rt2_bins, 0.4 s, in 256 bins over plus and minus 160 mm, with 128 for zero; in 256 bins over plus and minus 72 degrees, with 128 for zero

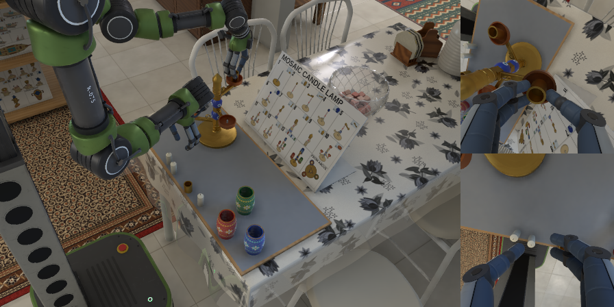R 391 -23 911, 2 -1 -100, 32 -95 2, 37, tips 0 -27 145, 12 27 146, -12 26 147. L 664 100 1001, -16 -6 -98, 91 37 -17, 20, tips 0 20 145, 12 -19 147, -12 -16 147. Base. Camera -51 -923 1892, 40 57 -72, 84 -54 3

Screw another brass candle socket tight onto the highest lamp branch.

0 129 120 121 124 122 175 182 128 128 128 128 128 128 128 128 128 131 131 154 128 127 138 183 128 134 128 128 123 128 128 120 128 128 128 128
